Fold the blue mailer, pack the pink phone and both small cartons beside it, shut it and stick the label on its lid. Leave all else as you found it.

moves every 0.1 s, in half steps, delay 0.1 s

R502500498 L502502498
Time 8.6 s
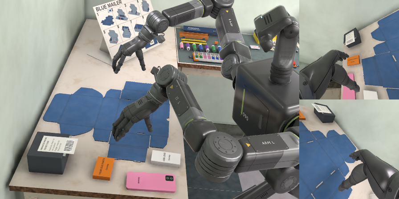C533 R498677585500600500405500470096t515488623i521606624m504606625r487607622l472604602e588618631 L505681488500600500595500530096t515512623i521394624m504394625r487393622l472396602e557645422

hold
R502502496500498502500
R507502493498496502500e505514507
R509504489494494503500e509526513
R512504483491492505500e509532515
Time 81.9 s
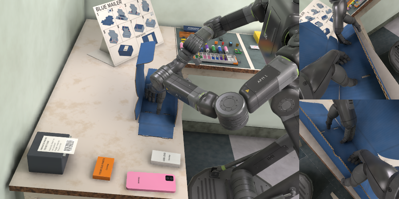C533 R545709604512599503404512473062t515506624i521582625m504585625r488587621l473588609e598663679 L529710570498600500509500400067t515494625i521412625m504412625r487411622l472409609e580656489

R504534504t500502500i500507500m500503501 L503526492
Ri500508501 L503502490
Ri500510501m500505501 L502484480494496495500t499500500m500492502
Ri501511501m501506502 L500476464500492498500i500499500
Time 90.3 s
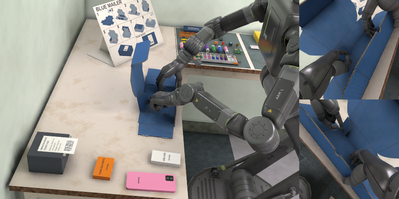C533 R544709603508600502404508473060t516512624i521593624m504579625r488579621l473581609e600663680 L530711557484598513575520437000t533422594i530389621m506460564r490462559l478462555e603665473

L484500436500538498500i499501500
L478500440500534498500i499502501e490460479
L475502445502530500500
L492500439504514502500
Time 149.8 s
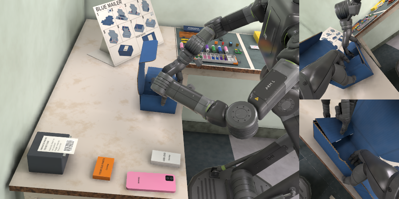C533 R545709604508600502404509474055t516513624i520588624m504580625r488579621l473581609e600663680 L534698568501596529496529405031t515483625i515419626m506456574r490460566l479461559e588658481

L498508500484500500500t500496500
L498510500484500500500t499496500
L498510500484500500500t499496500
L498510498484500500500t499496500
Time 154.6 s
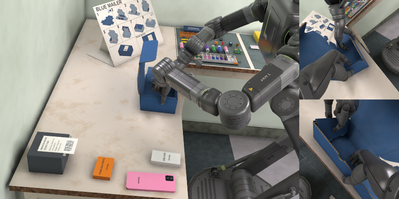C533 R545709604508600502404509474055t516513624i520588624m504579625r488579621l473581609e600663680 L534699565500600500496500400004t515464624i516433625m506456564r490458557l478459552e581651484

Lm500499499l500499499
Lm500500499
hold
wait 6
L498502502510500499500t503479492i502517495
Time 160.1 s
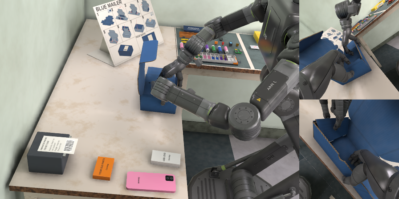C533 R545709604508600502404509474055t516513624i520587624m504579625r488579621l473581609e600663680 L534699565501594534496534406008t516467624i517433625m506455563r490457556l478458551e590658479

L500524504i500502499
L500526502t501496499i500503499
L500526502
L500528502t499498500i498500500m500502512r500503509l501503508
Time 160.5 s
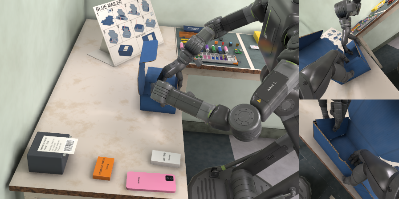C533 R545709604508600502404509474055t516513624i520588624m504580625r488579621l473581609e600663680 L534701565500594535496535406008t516467623i518433624m506455562r490457556l478458551e590660480

Lt500493498i499506499m500502509r500503507l501503506
Lt500487496i500512497m500501506r500501503l501501502
Li501512497m500499501r500500497
Lt500490497i500508498m500499499
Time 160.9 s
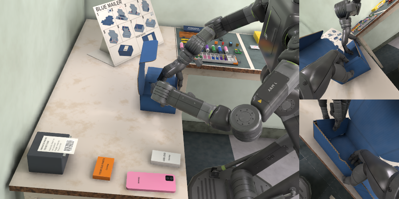C533 R546709604508600502404509474055t516513624i519588624m504580625r488579621l473581609e600663680 L534701564499594535496535406005t516466623i516436624m507457565r490460563l478461557e590660480

Lt500494499i500502500m500500499r500499497l501499498
L500526504t500496499i500501500r500500498l500500498
L500516504492502495500t500498500i501500500m500501501r500500499l500500499
L502506504486500497500t500499500r500501502l500501501e484482500
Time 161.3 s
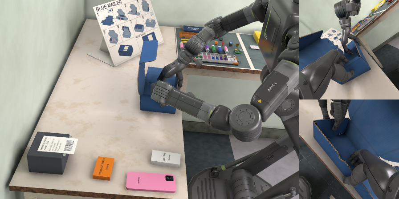C533 R546709604508600502404509474055t516513624i520588624m504580625r488579621l473581609e600663680 L534701565500594535496535406006t516466624i516437624m507454563r490459559l479459554e590660480

L501496506482500498500t500501500i500500499r500500502
L499490506480500500500i500499500m500500501
L499492506476500500500t501501499i500499500
L499496506472500501500t500501499i500498500
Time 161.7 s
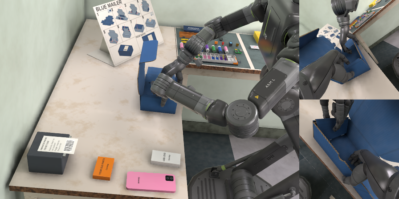C533 R545709604508600502404509474055t516513624i520587624m504579625r488579621l473581609e600663680 L534700565501597523496523403010t515470624i516435624m507455564r490460560l478460555e587655480

L499500508468500501500
L499502506466500501500t500500499
L497504506470500501500
L498508504476500502500
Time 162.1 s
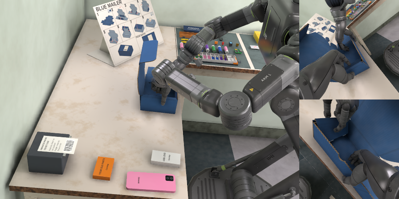C533 R545709604508600502404509474055t516513624i520587624m504579625r488579621l473581609e600663680 L534699566500600501496501400013t516471623i516432624m507455564r490459561l478460555e580650484

L498514502484500500500
L498520500490500501500t501499500
L498526498494500499500
L498526498496500500500t500500501i500501500
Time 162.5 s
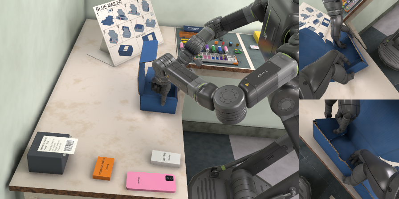C533 R545709604508600502404509474055t516513624i520587624m504579625r488579621l473581609e600663680 L534701566499599488496488401012t516471623i516432624m507455564r490459561l478460555e577649487

L500518500
Lm500500501
Li501502500
L498508496m500500501
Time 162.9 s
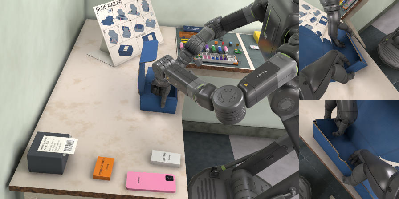C533 R545709604508600502404509474055t516513624i520588624m504579625r488579621l473581609e600663680 L534703566499599486496486401013t516471624i516432624m507455564r490459560l478460555e577649488

Lt499500500i499496501m499502511r500501506l500501505
Lt499497500m500502510
L499508494i499496501r500500505
Lt500498500i500503500
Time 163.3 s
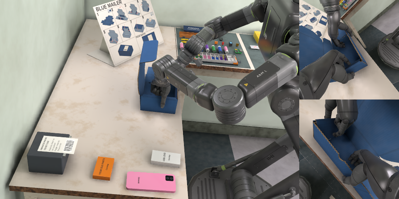C533 R545709604508600502404509474055t516513624i520588624m504580625r488579621l473581609e600663680 L534703566499599486496486401014t515471624i515429625m506457572r490460564l478461558e577649488

L499508492t501487496i502517496m500500499r500500499l501499498
Lt503476491i504528491m500500497r500500497
L497510492t503471488i504529489r500500497l501499497
L497508490t503470487i504525490m500500497r500500497l501500497
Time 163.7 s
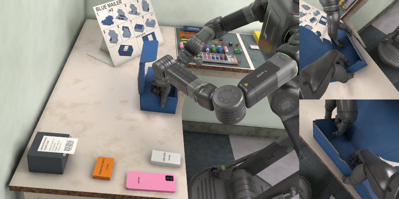C533 R545709604508600502404509474055t516513624i520588624m504580625r488579621l473581609e600663680 L534703566499599486496486401008t515469624i516435624m507456572r490459564l479461558e577649488

Lt503469487m500500497r500500497
L497506490r500500497l500500498
Lm500500497r500500498l500500498
Lm500500497r500499498l500500498
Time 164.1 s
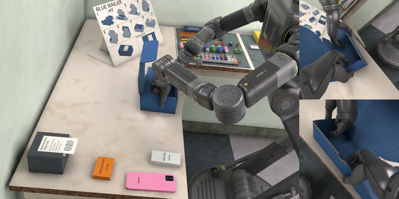C533 R545709604508600502404509474055t516513624i520588624m504580625r488579621l473581609e600663680 L534703566499599485496485401005t517467623i521439624m507455570r490457561l479460555e577649488

hold
Lt503471487m500500497r500499498l500499498
hold
hold
L501512492502500498500t503472487m500500498r500500498l500499499
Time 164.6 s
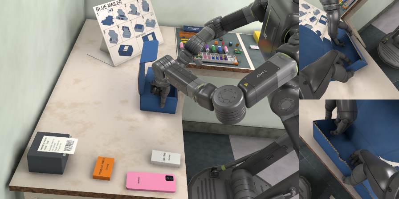C533 R545709604508600502404509474055t516513624i520588624m504579625r488579621l473581609e600663680 L533703565499599486496486401006t517466623i522438624m506452568r490456558l479460552e577649488

L501516494504500498500
L501522494506500499500
L503526494506500499500
Ri501499501 L503530494506500497500t501473488i498522490r500501499
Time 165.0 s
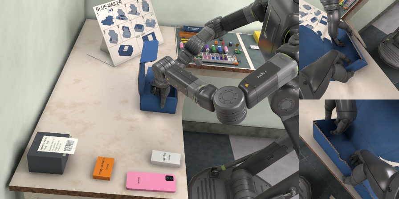C533 R545709604508600502404509474055t516513624i520588624m504580625r488579621l473581609e600663680 L533704565499599488497488401006t517466623i522439624m506451567r490456557l478459551e578650487

L503534494
L503534494
L499532494502500498500
Rr500499500l500499500 L499532492
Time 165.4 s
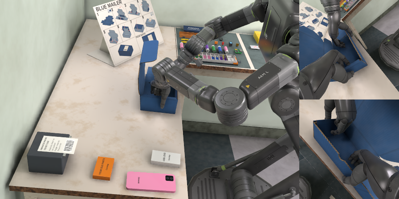C533 R546709604508600502404509474056t516514624i520588624m504580625r488579621l473581609e600663680 L534704566499599490496490401006t515467623i517441623m506451566r490456555l478459551e578651487

hold
hold
L499532492
L499534490500498498500
L499536488498498498500
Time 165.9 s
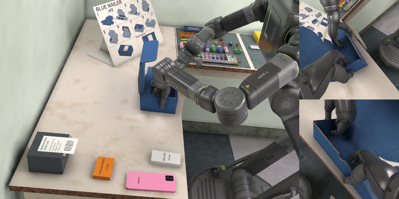C533 R546709604508600502404509474056t516514624i520588624m504580625r488578621l472580609e600663680 L534704566499599490495490401006t516467623i517442622m506451566r490456555l478459551e578651487

L499538486
Rt499495500m500505500r500508500l500508500 L498538484500498498500
L498540484498498496500i503518492m500502499
Rm500505501r500507500
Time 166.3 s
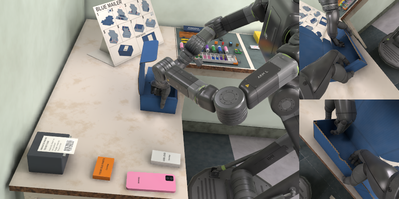C533 R546709604508600502404509474059t515512624i520589624m504582624r488582622l472585609e600663680 L534705566498599488495488401005t516467623i517443622m506451566r490456555l478459551e578650488

Rt500498500i501496501r500502500
Rt500498500i502496501m500504501r500501500 L500538482
Ri502495502m500505501
L500538482503498494500
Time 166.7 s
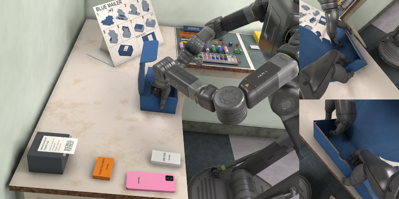C533 R546709604508600502404509474063t515508624i520589624m504583624r488586622l472588609e600663680 L534705566497599487495487401005t516467623i521444622m506452565r490456554l478459551e578650488

Ri502494502m500506501
Ri502494501m500505501
R496504498500500500500i502493501 L494504497500500500500
hold
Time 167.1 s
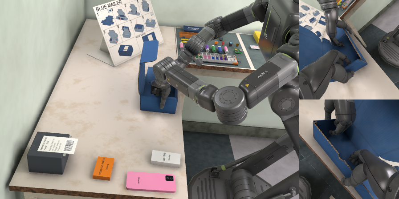C533 R546709604508600502404508474064t515508624i521588625m504586625r488586622l472588609e600663680 L533705566496599486495486401004t516467623i521444622m506451565r490456555l478459551e578650488

hold
Ri499502499 L502506498
hold
R502508500502500496500i499503499 L502510498504500496500
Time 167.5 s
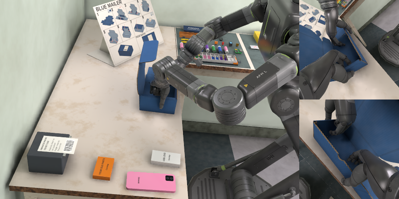C533 R545709603507600501404507474063t515507624i522583626m504588625r488586622l472588609e600663680 L533705565496599485495485401004t516467623i522444622m506452566r490457555l478459551e577650488

R506514501503500492500m500500501 L505518494505498494500
R510522501503498490500 L507526491505498494500
R514530501503498488500i500501500m500498501 L509534487505498492500
R516536502505500486500 L512540483505498490500
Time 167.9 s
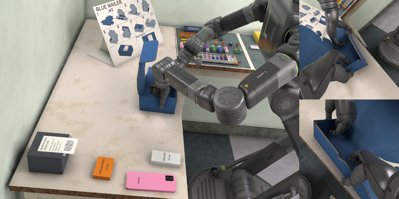C533 R545709603509600502404509473065t515507624i521586625m504590625r488586622l472588609e600663680 L533705565497599487496487401004t516467623i521445622m506452565r490456555l478459551e578650488

R516536502m500496501 L512542483
Ri500500501m500495502
Rm500494502 Lm500502499
Rm500493502
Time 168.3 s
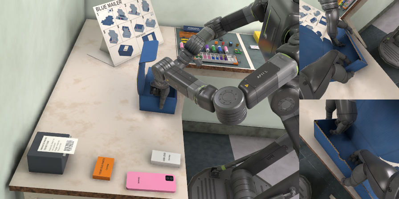C533 R545709603509600503404509474066t515507624i521586625m504591624r488586622l472588609e599663679 L533705565497599488495487401004t516468623i521446622m506452565r490456555l478459551e578650488

Rm500492502 L510540483
Rm500491502 L510534481
R516538504 L508528481
Rm501490502 L508524481503500492500
Rm501490502 L506518479503500494500
Rm501489502 L504514478
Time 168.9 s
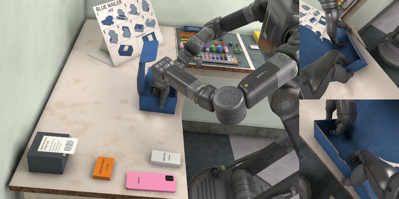C533 R545709603508600502404509473065t515507624i521585625m504589625r488586622l472588609e600663680 L533705565498599487494487401004t515467623i521445622m506452565r490456555l478459551e577650488

L502510480
Rm500489501 L500510482
L500510482502498496500
Ri500502500m500488501
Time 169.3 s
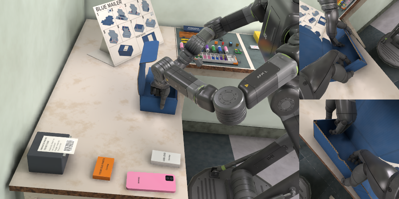C533 R545709603508600503404509473064t515507624i522585626m504589625r488586622l472588609e600664679 L533705564498599486494486401004t516467623i521444622m506451566r490456555l478459551e578650488

Rt500501500i499503500 L500510484
hold
Rm499487501
Ri499504500
Rm499486501
hold
L499510486500498496500
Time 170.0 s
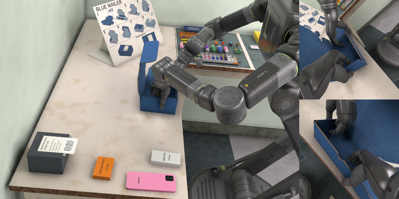C533 R546709603508600502404509473063t515508624i521585626m504586625r488586622l472588609e600664679 L534705564498599486493486401004t516466623i521444623m506451566r490456555l478459551e578650488

Ri499504500 L499510486494498495500
Ri499504500 L501508488490498497500
Ri499503500m501500500 L503508490488498497500
Rm501502500 L503508492486498497500
